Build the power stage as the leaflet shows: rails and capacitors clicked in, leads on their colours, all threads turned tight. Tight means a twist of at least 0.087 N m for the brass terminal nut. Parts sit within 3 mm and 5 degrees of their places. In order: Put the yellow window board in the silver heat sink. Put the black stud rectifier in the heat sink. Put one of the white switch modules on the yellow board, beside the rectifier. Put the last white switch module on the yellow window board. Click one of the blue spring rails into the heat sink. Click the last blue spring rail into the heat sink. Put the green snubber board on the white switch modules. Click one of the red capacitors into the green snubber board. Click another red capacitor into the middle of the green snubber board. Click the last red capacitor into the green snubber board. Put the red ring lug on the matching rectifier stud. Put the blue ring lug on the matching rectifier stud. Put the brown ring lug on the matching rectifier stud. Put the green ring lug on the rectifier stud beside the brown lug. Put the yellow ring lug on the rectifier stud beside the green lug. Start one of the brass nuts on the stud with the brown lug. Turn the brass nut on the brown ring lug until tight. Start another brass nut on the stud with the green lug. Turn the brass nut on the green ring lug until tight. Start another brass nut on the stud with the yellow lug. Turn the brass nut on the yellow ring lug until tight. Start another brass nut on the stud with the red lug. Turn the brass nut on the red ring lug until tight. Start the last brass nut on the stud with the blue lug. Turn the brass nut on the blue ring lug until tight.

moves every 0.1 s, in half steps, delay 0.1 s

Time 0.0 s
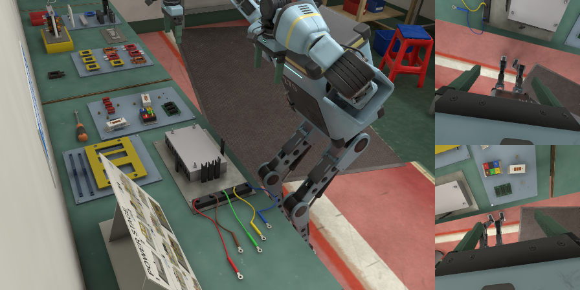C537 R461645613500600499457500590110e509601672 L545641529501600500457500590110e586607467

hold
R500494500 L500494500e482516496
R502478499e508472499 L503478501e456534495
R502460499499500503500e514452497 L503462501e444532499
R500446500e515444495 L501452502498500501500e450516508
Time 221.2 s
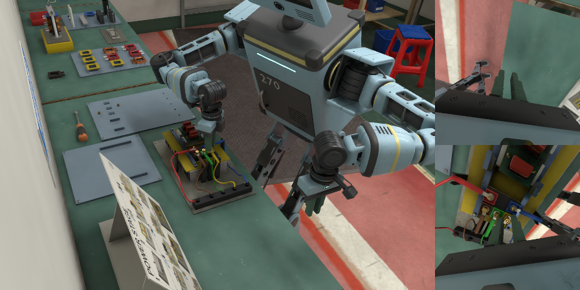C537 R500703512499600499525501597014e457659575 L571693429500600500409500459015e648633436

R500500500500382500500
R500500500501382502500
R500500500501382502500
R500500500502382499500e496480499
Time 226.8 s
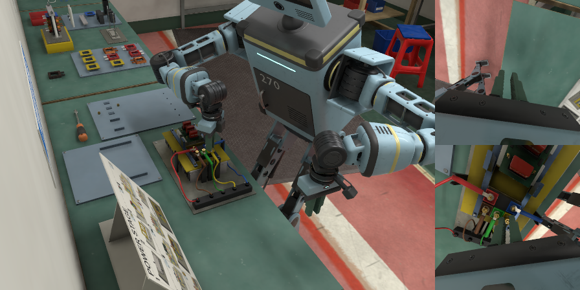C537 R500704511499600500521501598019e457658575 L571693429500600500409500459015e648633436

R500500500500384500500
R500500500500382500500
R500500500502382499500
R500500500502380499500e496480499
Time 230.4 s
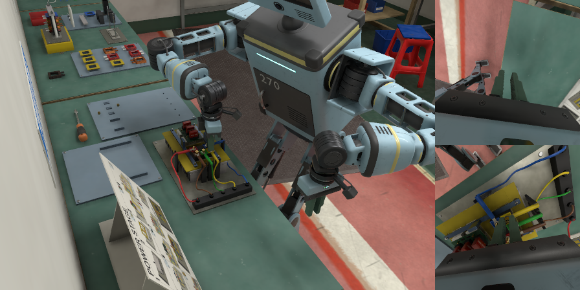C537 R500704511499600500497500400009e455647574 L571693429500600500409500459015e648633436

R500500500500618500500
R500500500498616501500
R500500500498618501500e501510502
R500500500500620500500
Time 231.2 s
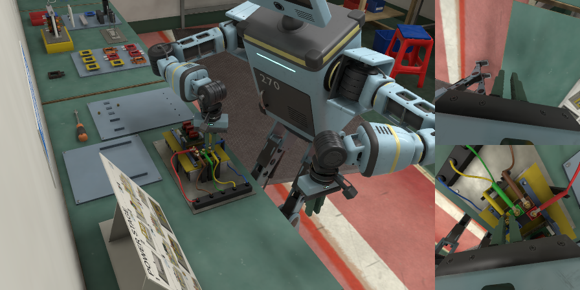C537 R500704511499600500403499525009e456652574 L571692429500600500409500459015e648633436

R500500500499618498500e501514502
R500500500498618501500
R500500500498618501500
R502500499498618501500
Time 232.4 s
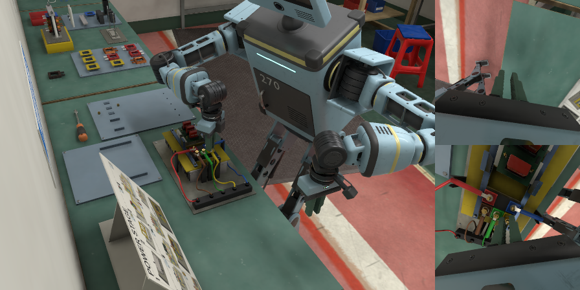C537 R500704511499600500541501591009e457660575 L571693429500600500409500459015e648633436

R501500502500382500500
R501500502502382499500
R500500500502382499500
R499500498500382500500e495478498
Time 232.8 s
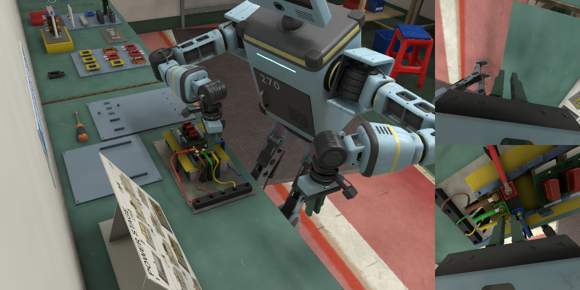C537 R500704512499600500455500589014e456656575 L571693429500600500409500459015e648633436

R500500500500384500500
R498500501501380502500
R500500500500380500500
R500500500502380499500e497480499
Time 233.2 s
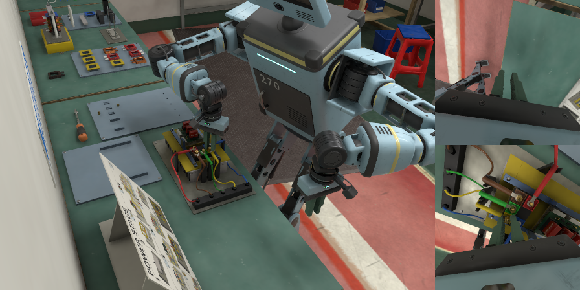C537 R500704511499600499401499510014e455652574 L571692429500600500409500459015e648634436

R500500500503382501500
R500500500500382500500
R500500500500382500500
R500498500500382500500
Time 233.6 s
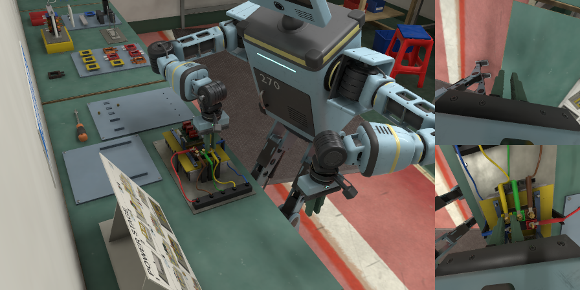C537 R500704512499600500422499437014e455649574 L571693429500600500409500459015e648633436

R500500500500382500500e499482496
R500500500500382500500
R500500500501382502500
R500500500501382502500
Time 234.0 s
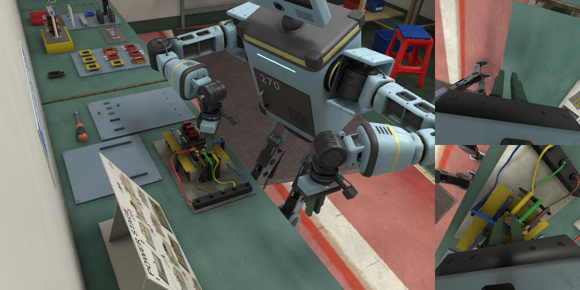C537 R500704512499600500511500401014e455646573 L571693429500600500409500459015e648634436

R500500500502382499500e499486498
R500500500502382499500
R500500500500380500500
R500500500500380500500
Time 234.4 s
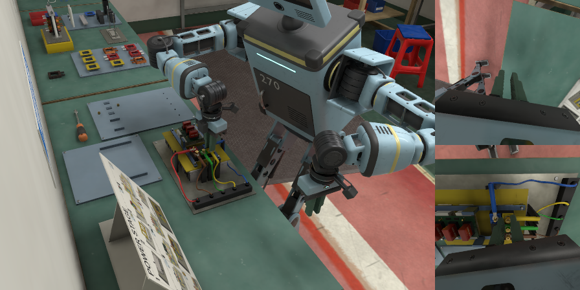C537 R500704512499600500578501437014e455644573 L571692429500600500409500459015e648633436

R500500500500384500500e498484501
R500500500500392500500
R500500500500428500500
hold
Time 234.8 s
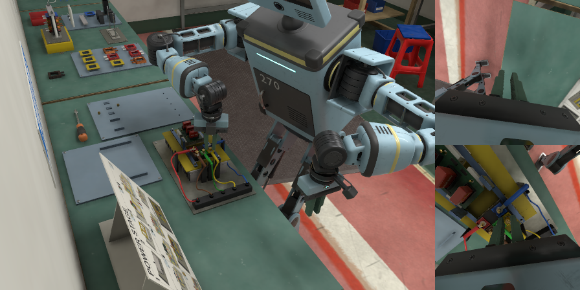C537 R500704512499600499599501515014e454641573 L571692429500600500409500459015e648633436

hold
R500500500500500500500
hold
R500500500500506500486
R500500500500546500500
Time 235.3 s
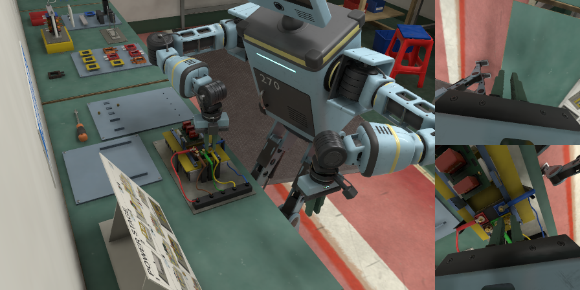C537 R500704512499600499598501519014e454641573 L571693429500600500409500459015e648633436

R500500500500590500500
R500500500500612500500
R500500500500616500500e500506500
R500500500500618500500
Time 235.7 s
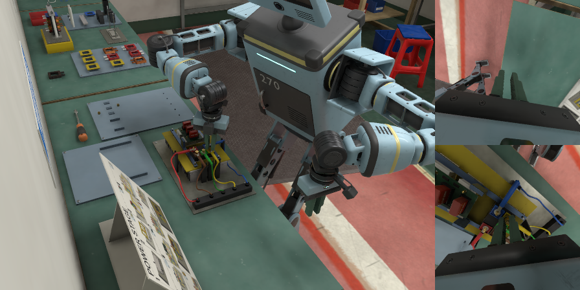C537 R500704512499600500583501445009e454644573 L571693429500600500409500459015e648633436

R500500500500620500500
R500500500498618501500e501508502
R498500501498618501500
R498500501500618500500
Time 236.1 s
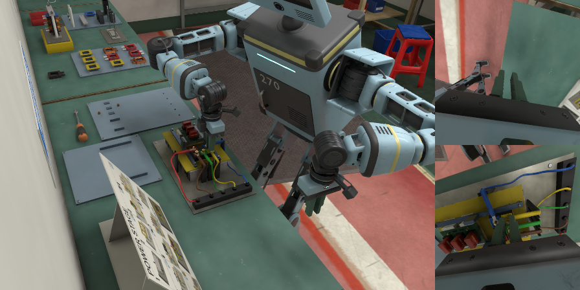C537 R500704511499600499520500402009e455646574 L571692429500600500409500459015e648633436

R500500500500618500500
R500500500500618500500e501508502
R500500500499618498500
R500500500498618501500
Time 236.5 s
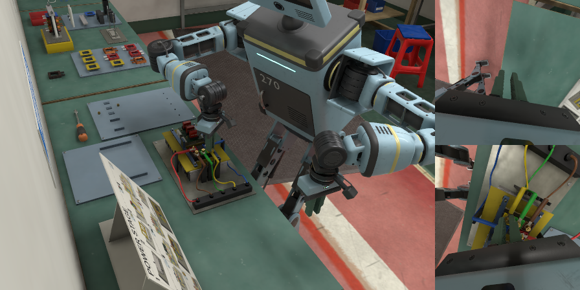C537 R500704511499600500436499423009e455649574 L571692429500600500409500459015e648633436

R501500502498616501500e501512502
R501500502500616500500
R501500502500620500500
R500500500498620501500e503512501
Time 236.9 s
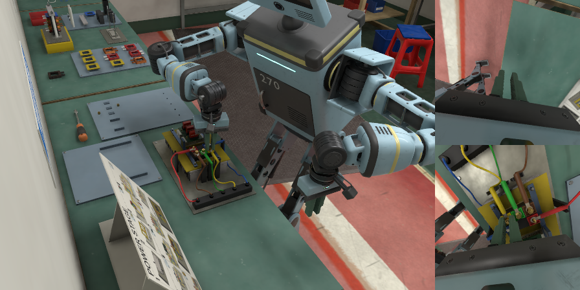C537 R500704511499600500400499501009e455652574 L571693429500600500409500459015e648633436

R500500500498616501500
R500500500499602498500
R502500499499584498500
R502500499500552500500
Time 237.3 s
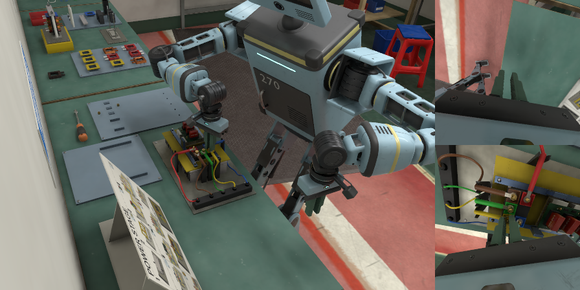C537 R500704512499600500438500578009e456655575 L571693429500600500409500459015e648633436

hold
hold
hold
R502500499498502501510
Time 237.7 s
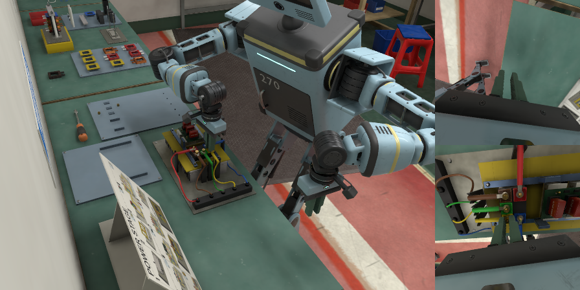C537 R500704512499600500444499583009e456655574 L571693429500600500409500459015e648633436

R502500499497502499505
R500500500499500498500
hold
R498490501
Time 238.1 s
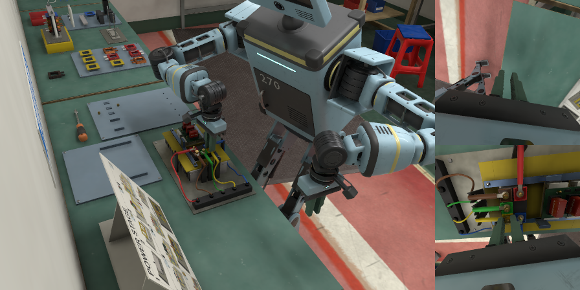C537 R500704511499600499444500583014e456656575 L571693429500600500409500459015e648633436

R498470501
R492452507500496500500e491466503
R474440518501490502500
R450446533501484502500
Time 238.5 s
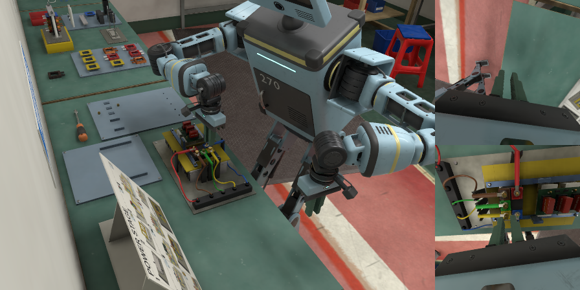C537 R498695513499600499441500581014e454650576 L571693429500600500409500459015e648633436

R424474549500474500500
R407502561502468499500
R401518568502466499500
R401524568502464499500
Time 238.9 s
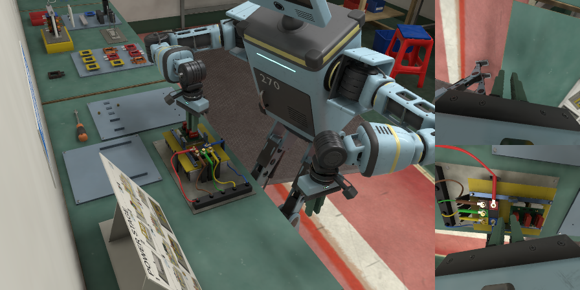C537 R476694528499600500422500563014e449648597 L571693429500600500409500459015e648633436

R399526568500462500500
R397524569500462500500e501494597
R397526569500464500500e506490587
R397526569500464500500e510492579
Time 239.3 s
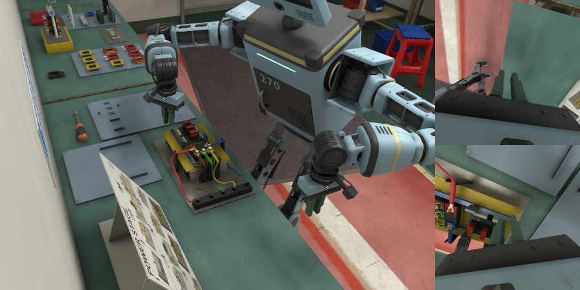C537 R456698541500600499410500543014e449647618 L571693429500600500409500459015e648633436

R398526571501462502500e512494570
R399524568501462502500
R397524569500462500500
R397526569502462499500
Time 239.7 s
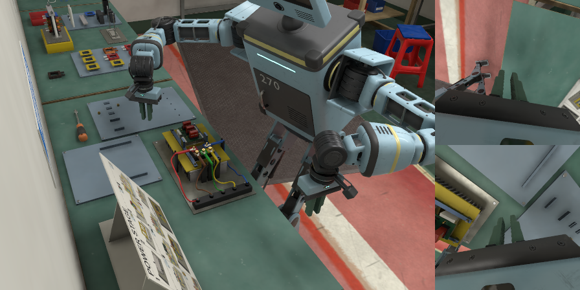C537 R434704557500600499401500516014e452646632 L571692429500600500409500459015e648634436

R397526569500462500500
R397524569501462502500
R399524568501464502500e503496508
R399526568500464500500
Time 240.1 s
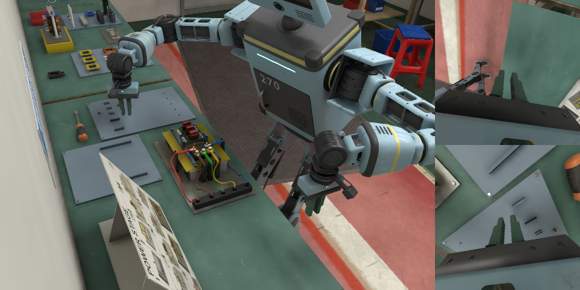C537 R412709572501600500401501488014e453646636 L571692429500600500409500459015e648633436

R397524567500462500500
R402526565501462502500
R405522560501466502500
R420520550501472502500
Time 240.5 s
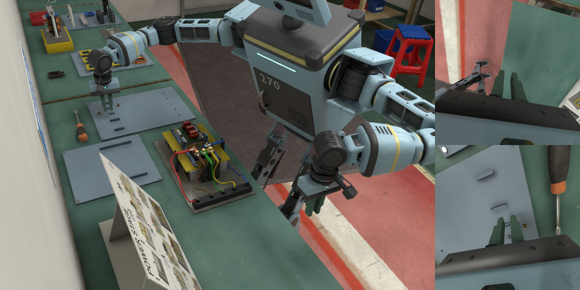C537 R390715587501600500407501462014e452648631 L571693429500600500409500459015e648633436

R443514536501478502500
R465508521501486502500
R484504508
R496502501500498500500
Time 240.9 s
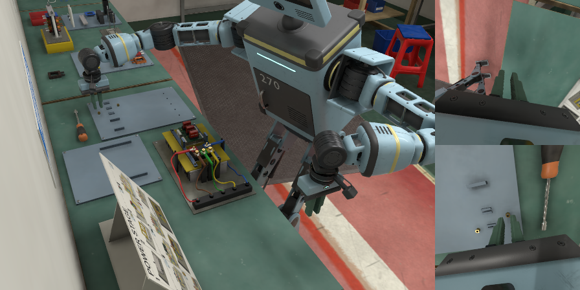C537 R381717593500600500412500452014e450650625 L571693429500600500409500459015e648633436

R499500498
hold
hold
hold
R502514499500500500504
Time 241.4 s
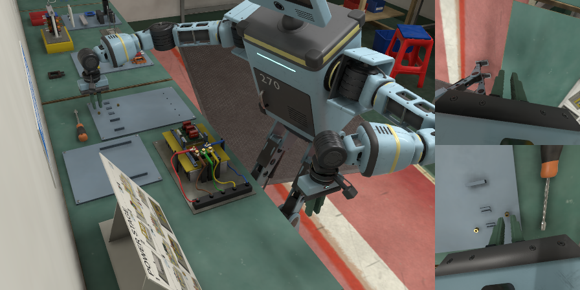C537 R381717593500600500412500452014e450650624 L571693429500600500409500459015e648633436

R504526499501502502500
R504532499
R500526500
R500516500
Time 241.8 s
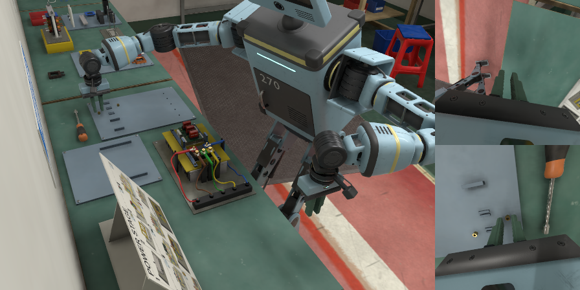C537 R381723593500600500412500453018e451653624 L571693429500600500409500459015e648633436

hold
R500500500
hold
R500500500500500500482
hold
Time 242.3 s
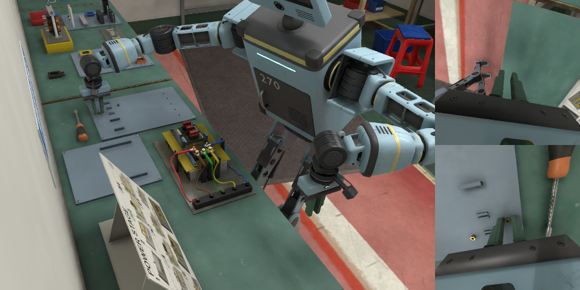C537 R382723593500600500412500453018e451653624 L571693429500600500409500459015e648633436

hold
hold
R500496500
R502478499
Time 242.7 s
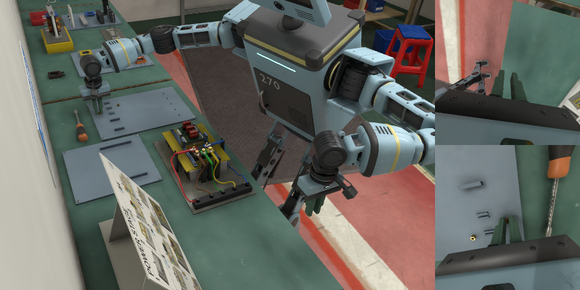C537 R382723593500600500412500453009e451653624 L571693429500600500409500459015e648633436

R508460493500494500500e498476518
R528454477499478498500e502472529
R553460459499460498500e508478540
R579468442500444500500e509482542
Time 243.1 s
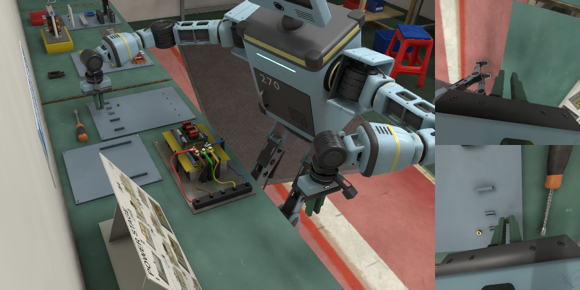C537 R388714588500600500421500439009e451648630 L571692429500600500409500459015e648633436

R595476427500430500500
R604480422499424498500
R605478420499424498500
R601478421499426498500
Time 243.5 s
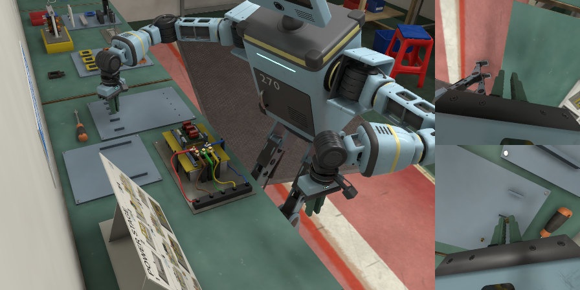C537 R410709571499600500464500407009e453646635 L571693429500600500409500459015e648633436

R601478421499424498500
R605478420499422498500e489494470
R603478420499424498500
R603478420499426498500
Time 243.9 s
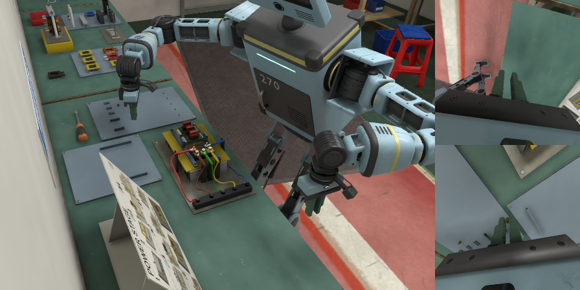C537 R435704552499600500529500404009e451645629 L571693429500600500409500459015e648634436

R602480423500426500500
R602480423500424500500
R603478420499424498500e490496419
R603478420499426498500e493492411
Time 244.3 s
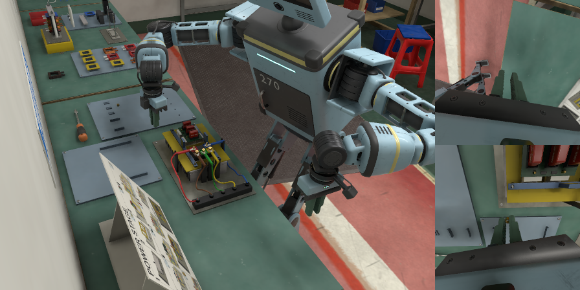C537 R457699534499600499576500435009e448646614 L571692429500600500409500459015e648633436

R604478422500426500500e499492403
R602478423500424500500
R596482425500428500500
R583492436500440500500
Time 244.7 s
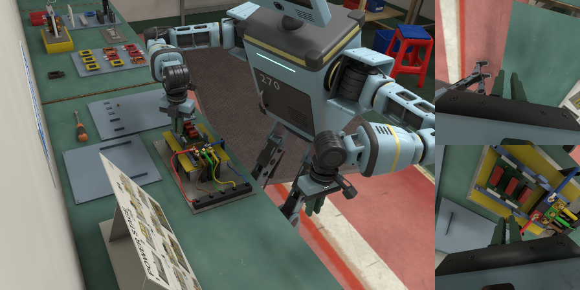C537 R477695520499600500598501480009e449645592 L571693429500600500409500459015e648633436

R563506452500454500500
R537522472497472499500
R516534490497488499500
R504524499
